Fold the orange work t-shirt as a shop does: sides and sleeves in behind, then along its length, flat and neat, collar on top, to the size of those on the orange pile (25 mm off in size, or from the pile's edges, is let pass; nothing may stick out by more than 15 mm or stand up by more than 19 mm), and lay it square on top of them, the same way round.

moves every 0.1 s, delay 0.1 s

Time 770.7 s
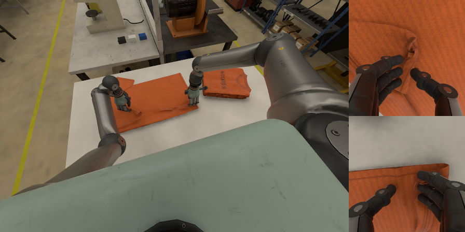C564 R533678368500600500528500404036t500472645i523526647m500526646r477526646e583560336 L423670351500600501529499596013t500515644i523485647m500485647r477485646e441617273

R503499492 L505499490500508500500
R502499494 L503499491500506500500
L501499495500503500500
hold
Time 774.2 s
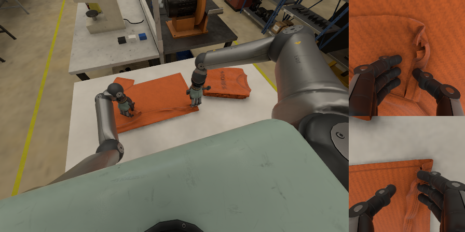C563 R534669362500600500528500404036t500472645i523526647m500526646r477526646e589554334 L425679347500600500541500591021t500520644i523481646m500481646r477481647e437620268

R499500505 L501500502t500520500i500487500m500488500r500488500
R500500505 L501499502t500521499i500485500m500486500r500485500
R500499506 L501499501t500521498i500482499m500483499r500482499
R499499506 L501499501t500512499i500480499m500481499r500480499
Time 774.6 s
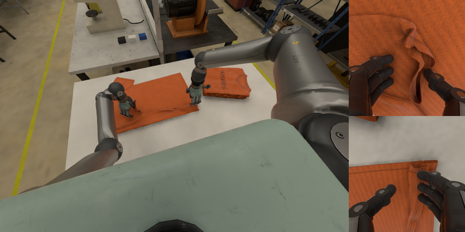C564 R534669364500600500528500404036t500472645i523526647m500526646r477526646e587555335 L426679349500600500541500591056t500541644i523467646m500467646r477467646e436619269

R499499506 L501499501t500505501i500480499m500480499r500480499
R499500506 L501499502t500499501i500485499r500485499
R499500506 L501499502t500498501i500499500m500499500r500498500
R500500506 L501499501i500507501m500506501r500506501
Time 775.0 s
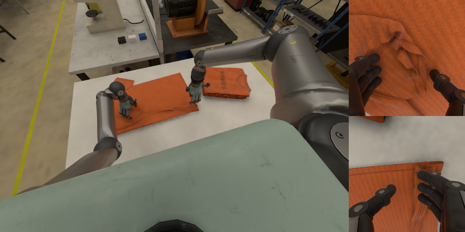C564 R534670368500600500528500404036t500472645i523526647m500526646r477526646e586555335 L427680350500600500541500591084t500549644i523446645m500447646r477447645e435619270

R500500506 L501499501
R500501506 L501499502r500505501
R499501506 L501499502r500502500
R499502506 L501499502t500489500i500507500m500506500r500506500
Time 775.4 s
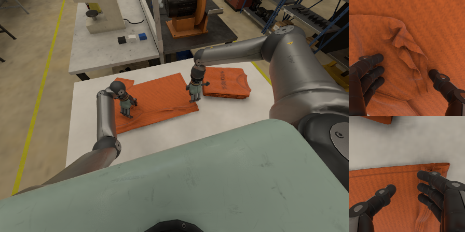C563 R534670371500600500528500404036t500472645i523526647m500526646r477526646e584555336 L427680351500600500541500591076t500547645i523453646m500453647r477453647e434618271

R499502505 L501499502t500478498i500512500m500512500r500512500
R500503505 L501499502t500477497i500513499m500513499r500513499
R499503505 L501499501501501500500i500512499m500513499r500513499
R499503504 L501499501t500492499i500510499m500511499r500511499
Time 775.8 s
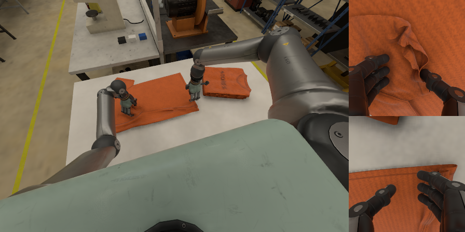C564 R534672374500600500528500404036t500472645i523526647m500526646r477526646e582556336 L428680352500600500541500591047t500529643i523464646m500464646r477463646e434617272

R499503504 L501499501t500498500i500508500e494495506
R500503504 L501499501t500500501m500505500r500505500
R500503503 Lt500501501
R500502502 Lt500502502r500502501
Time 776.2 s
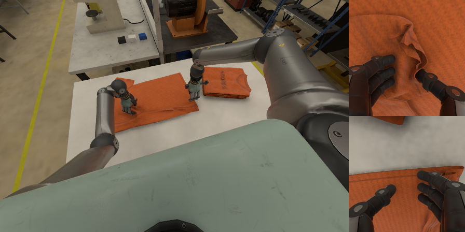C564 R534674376500600500528500404036t500472645i523526647m500526646r477526646e580557337 L428680353500600500542500591034t500525643i523472646m500473646r477472646e433616273

R499501501 Lm500501501
Lt500502501
hold
Li500501501m500501500
hold
R500498498t500501500i500498500m500499500r500499500
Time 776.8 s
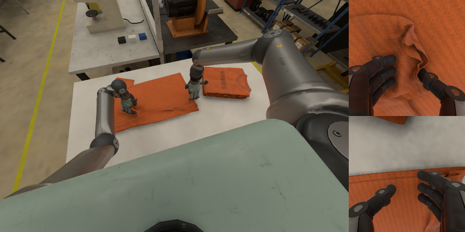C564 R534674377500600500528500404036t500472645i523526647m500526646r477526646e579558337 L428679353500600500542500591036t500527644i523473647m500474647r477473647e433616273

R499497495t500504500i500495500m500496500r500495500 L500498499501500499500t500505500i500497500m500496500r500497500
R497495491 L500498498503500499500t500513500i500489500m500488500r500489500
R496494489t500504500i500495500m500496500r500496500 L500498498504500499500t500517500i500484500m500483500r500484500
R496494488t500504500i500496500m500496500r500496500 L499498498503500499500t500515500i500486500
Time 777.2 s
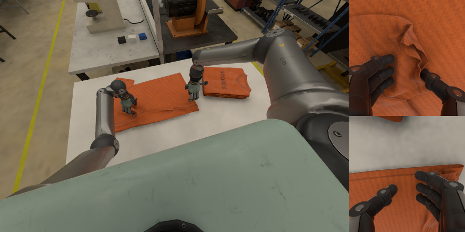C564 R533673374500600500528500404029t500476645i523521647m500522646r477522646e581557337 L429679353501600504542496591054t500536645i523465647m500465647r477464647e433617271

R496495486t500504500m500496500r500496500 L499499498502500499500t500509500i500489500m500490500r500489500
R497496485t500502500m500499500r500499500 L499499498i500495500m500496500r500496500
R498497484t500510497i500494499m500495499r500495499 L499499498501500499500m500498500r500498500
R499498484t500502500i500499500m500499500r500499500 Lm500499500
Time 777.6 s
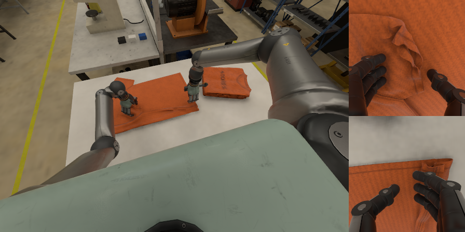C564 R531671368500600500528500404021t500480644i523518646m500519646r477519646e583556336 L428679353502600505542494591071t500545645i523456647m500456647r477456647e433618270

R499498484t500506498i500497499m500497499r500497499
R499499484t500498502i500502501m500501501r500501501e503498499
R500499484e503498499 L500499499501500500500m500499500
R501499485e503500499
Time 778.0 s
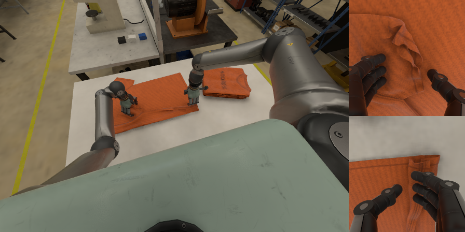C564 R531671363500600500528500404017t500482644i523516646m500518646r477517646e585556335 L428679353502600506542494591071t500545645i523456647m500456647r477456647e433618270

R501500485i500501500e505501498 Li500499499m500499500
R501501486e502502499
R501500487
R501500489
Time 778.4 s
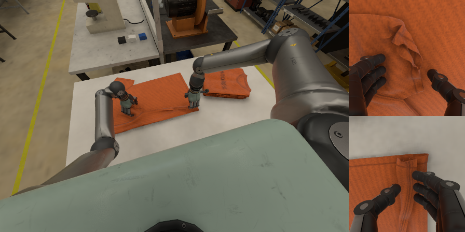C563 R532672357500600500528500404020t500481645i523518647m500518647r477518647e587556335 L428679353502600506542493591071t500545645i523456646m500456647r477456647e432618270

R500500493 Li500500501
hold
hold
Li500501500
Rt500503500i500498500m500498500r500497500 Lt500498500i500502500m500501500r500502500
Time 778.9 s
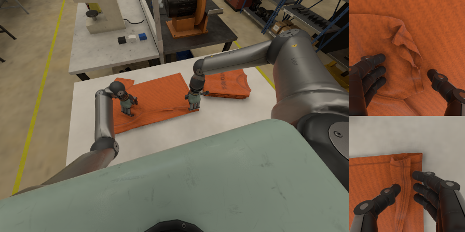C563 R532672355500600500528500404020t500480645i523518647m500518647r477518647e588557334 L428679353502600506542493591071t500545645i523456647m500456647r477456647e432618270

R500500499t500503499r500498499 L499496498500499500500t500494500i500505500m500505500r500505500
R501500499t500510496i500495498m500495498r500495498 L499493498500498500500t500491500i500508500m500509500r500509500
R501500498t500502500i500498500m500497500r500498500 L500492499500498500500t500489500i500510500m500511500r500511500
R501500498t500506498i500497499m500497499r500497499 L500491498499497500500t500488500i500511500m500512500r500512500
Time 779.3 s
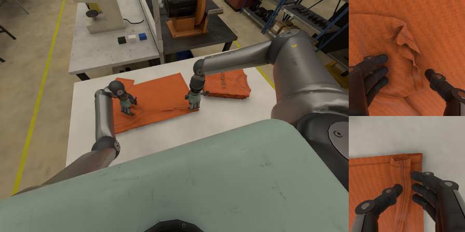C564 R532672355500600500528500404012t500486644i523515646m500515646r477515646e589557334 L428677353502600506540494592060t500539645i523461647m500462647r477462647e434618270

R501500498501500501500t500497502i500500501m500500501r500501501 L499490498t500488500i500512500m500512500r500512500
Rt500498501r500500501 L499492498500497500500t500488500i500512500m500512500r500512500
R501500498 L497494498500496500500t500488500i500512500m500512500r500512500
R501500498 L495496497499494500500t500489500i500512500m500511500r500511500
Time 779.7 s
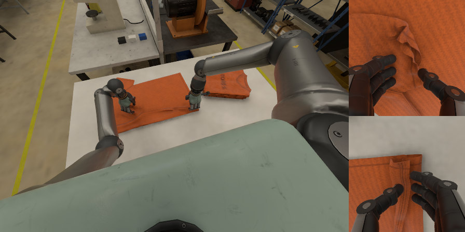C564 R532673354499600501528501404012t500485645i523514647m500515647r477515647e590557334 L428674353502600505536494593033t500526645i523475647m500476647r477476647e437618271

R501500498 L493497497500492500500t500493498i500504499m500504499r500504499
R501500499501500500500t500499500 L493497497500491500500t500499500i500501500m500501500r500501500
R501500499 L492497497500490500500t500498500i500502500m500502500r500503500
R501500498 L493497497500490500500t500496499i500503499m500503499r500503499
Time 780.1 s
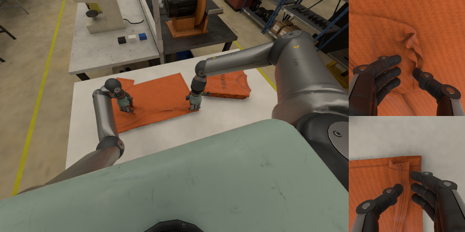C563 R533673354499600502528502404013t500484645i523514647m500515647r477514647e591557333 L425673353501600505522495597019t500519644i523482647m500482646r477482647e438618271

R502500498501500500500 L492498496500489500500t500485494i500509497m500508497r500508497
R502500498 L492498497500489500500t500499500i500502500m500502500r500501500
R501500498 L492499497500489500500t500496499i500502500m500502500r500502500
R501500499 L493499497500489500500t500491497i500505499m500505499r500506499
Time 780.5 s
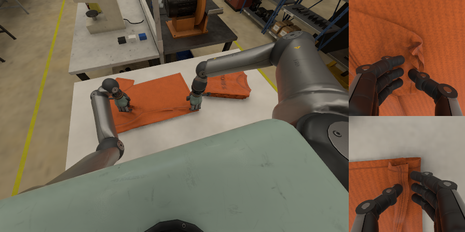C563 R534674354499600502528503404013t500484645i523514647m500515647r477514647e591557333 L421673352500600505506495600008t500513643i523486646m500486646r477486646e437619270

R501500499501500500500 L493499497500488500500t500502501i500499500m500499500r500499500
R501500498 L494498498500489500500t500506503i500497501m500497501r500497501
R501500498 L494499498500489500500m500496502
R501500499 L494499498500489500500i500498501
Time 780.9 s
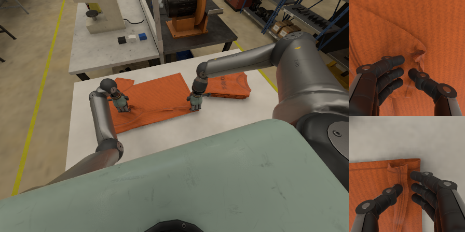C563 R535674354499600503528503404013t500484645i523514647m500515647r477514647e592557333 L419673351500600505491495599009t500513643i523486646m500486646r477487646e437619269

R501500499501500500500 L495501498500490500500
R501500498 L496503498500491500500
R501500498 L497504498500492500500
L498504499500493500500
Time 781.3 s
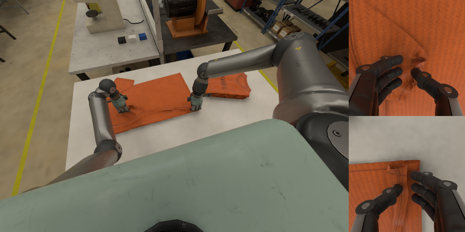C563 R535675354499600504528504404013t500484645i523514647m500515647r477514647e592558332 L417674351499600504476496597014t500516645i523485646m500485647r477485646e435620268

R500502499 L498505499
R500504499 L499505499
R500506499 L500506499
R500506499 L500507499
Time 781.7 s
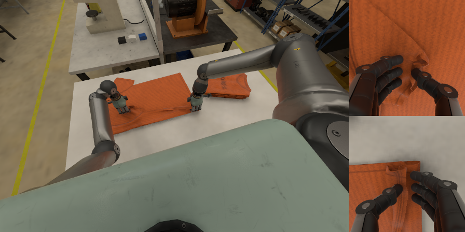C563 R535677354499600504528504404013t500484645i523514647m500515647r477514647e592559332 L417677351499600504472496596014t500516645i523485646m500485647r477485646e433620267

R500506498 L499506498
R499505498 L500504498
L500502499
hold
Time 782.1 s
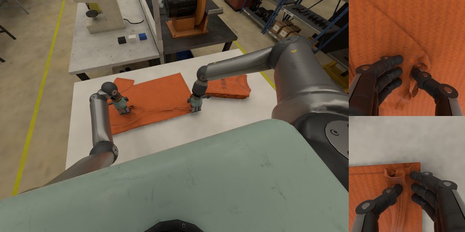C563 R535679353499600504529504404013t500484645i523514647m500515647r477514647e592560332 L417679351499600504472496596014t500516645i523485646m500485647r477485646e431620266

hold
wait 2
R499500501t500497501i500502500m500502500r500502500 L500499500t500503500i500498500m500498500r500497500
R499500502t500493501i500506500m500505500r500506500 L499499501t500508500i500494500m500494500r500494500
R499499502t500488501i500509500m500509500r500509500 L499499502t500512500i500491500m500491500r500491500
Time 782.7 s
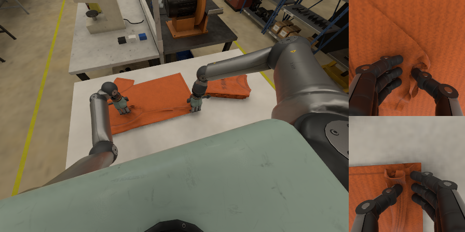C563 R535679354499600504528504404015t500483645i523515647m500516647r477515647e591560333 L416679352499600504472496596015t500517645i523484646m500484647r477484646e431620267

R499499502t500484500i500511500m500511500r500511500 L499499502t500512500i500489500m500489500r500489500
R499499502t500488499 L499499502t500508500
R499499502t500495500 L499499502
R499499502t500500499 L499499502
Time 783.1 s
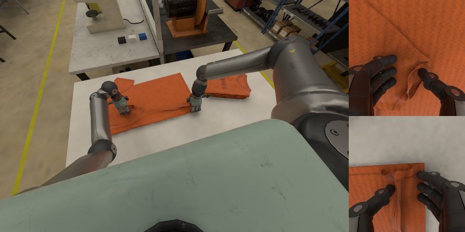C563 R535679355499600504528504404039t500469645i523526647m500526647r477526647e591560333 L416679353499600504472496596037t500529645i523474646m500474647r477474646e430619267

R498499502t500502500 L498499502
R499499501
R499499501 L499499500
L500499500
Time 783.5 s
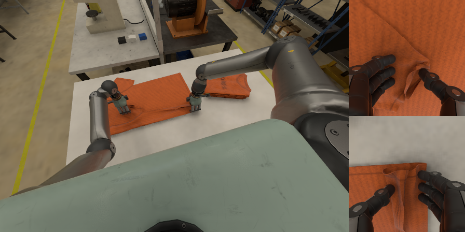C563 R535679357499600504528504404039t500471645i523527647m500527647r477527647e590560333 L416679354499600504472496596040t500530645i523472646m500472647r477472646e429618269

hold
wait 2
R499499500t500499500i500501500m500501500r500502500 L499499500t500502500i500498500m500498500r500498500
R499499501t500495500i500505500m500505500r500505500 L499499501t500505500i500494500m500494500r500495500
R499499502t500492500i500508500m500508500r500508500 L499499502t500508500i500491500m500491500r500491500
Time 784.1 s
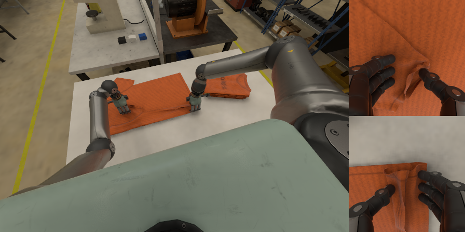C563 R534679357499600504528504404041t500470645i523528647m500529647r477529647e589560333 L415679355499600504472496596043t500531645i523470646m500470647r477470646e428618269

R499499502t500489500i500511500m500511500r500510500 L499499502t500511500i500489500m500489500r500489500
R499499502499500500500t500488500i500512500m500511500r500511500 L499499502t500512500i500489500m500489500r500489500
R499499502t500488500i500512500m500512500r500512500 L499499502499500500500
R499499502t500490500i500509500m500509500r500510500 L499499502t500505500
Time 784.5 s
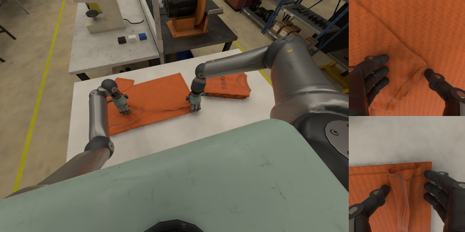C563 R534679358499600503528503404062t500460645i523540647m500539647r477539647e589560333 L415679356499600504472496596063t500541645i523460646m500460647r477460646e428617270

R499499502 L499499502
R499499502499500500500 L499499501
R499499502 L499499501
R498499502 L499499501
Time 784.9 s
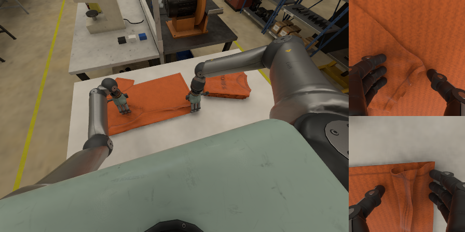C564 R534679360499600502528502404076t500452645i523546647m500546647r477547647e588561334 L415679357499600503472497596069t500544645i523457646m500457647r477457646e427616272

R498499502
R499499502 L500499499500500499500
R499499502499500499500 L500499499
hold
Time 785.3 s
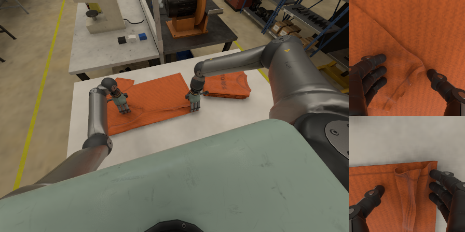C563 R533679361499600501528501404077t500452645i523546647m500546647r477547647e586561334 L415679358499600503472497596069t500544645i523457646m500457647r477457646e426615273

L500499499499500500500
hold
L500499499
hold
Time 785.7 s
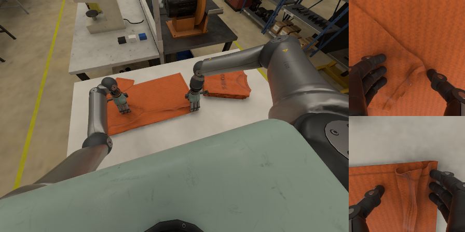C564 R533679361500600501529501404077t500452645i523546647m500546647r477547647e586561335 L415679358499600502472498596069t500544645i523457646m500457647r477457646e426614273

hold
R500497499t500502500i500499500m500499500r500500499 L500493499t500498500i500502500m500502500r500502500
R500494499t500506500i500495500m500496500r500496500 L499488498t500495500i500505500m500505500r500506500
R500492499t500509500i500492500m500492500r500493500 L500484498499500500500t500491500i500509500m500509500r500509500
R500491499t500511500i500490500m500489500r500490500 L500483497t500489500i500511500m500511500r500511500
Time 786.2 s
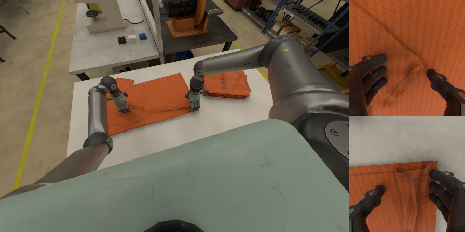C564 R533678361500600501528501404072t500454645i523544647m500544647r477545647e587560334 L414676358499600502472498596064t500542645i523460646m500460647r477460646e428614274

R500490499499500500500t500510500i500489500m500488500r500489500 L499480498499500500500t500488500i500512500m500511500r500511500
R500490498t500511500i500488500m500488500r500488500 L499481497t500497500i500501500m500501500r500501500
R500490498t500511500i500489500m500489500r500488500 L498480497t500488497i500506499m500506499r500506499
R499490498t500505500i500495500m500494500r500495500 L498479495t500498500i500502500m500503500r500502500
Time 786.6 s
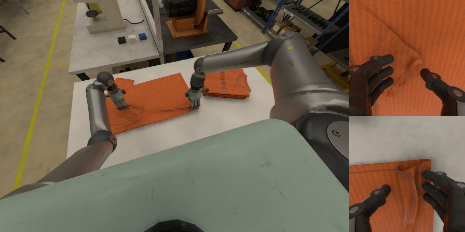C564 R533674361500600500528500404050t500464645i523533647m500533647r477534647e587558334 L414669357499600501471499596045t500532645i523470647m500469647r477470646e432614275

R500490497t500505500i500496500m500496500r500495500 L496480494t500496500i500505500m500505500r500504500
R501490497t500507498i500496499m500496499r500496499e500492501 L496481493t500497500i500501500m500502500r500501500
R501490496t500502500i500498500m500499500r500498500 L496481494t500486496i500507499m500507498r500507499
R500491495t500501500i500499500r500499500 L495483494t500499500i500502500m500502500r500502500
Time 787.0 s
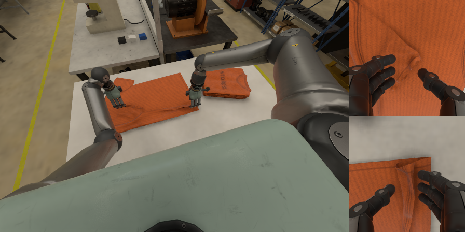C564 R533670360500600500529500404034t500473645i523525647m500525647r477526647e589554334 L413659355500600501472499596036t500527644i523473646m500473646r477473646e439613277

R501493495m500501500 L495485494t500495499i500503500m500504500r500503500
R500494496 L496487495t500506502i500499501m500498501r500499501e502499501
R500495498 L498492497e499499500
Le497499500
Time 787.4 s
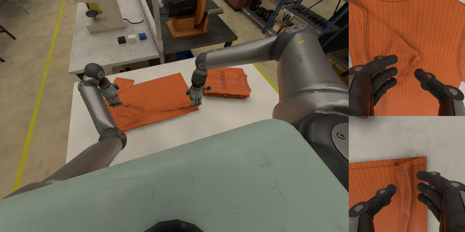C564 R534667359500600500528500404035t500473645i523525647m500525647r477526647e590553334 L411653354499600501472499596030t500523644i523475646m500476646r477475646e441613278

hold
hold
R495500498t500499500i500502500m500502500r500501500 L500499498500500499500
R490500497t500495500i500505500m500505500r500505500
